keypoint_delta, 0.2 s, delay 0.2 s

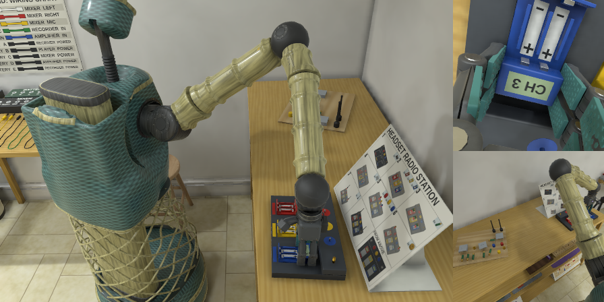R 184 859 722, 1 100 2, 9 -2 100, 55. Base. Camera 901, -3 57 82, 100 5 0

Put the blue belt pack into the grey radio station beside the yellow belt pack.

R500501499498500490500499511 B500500500
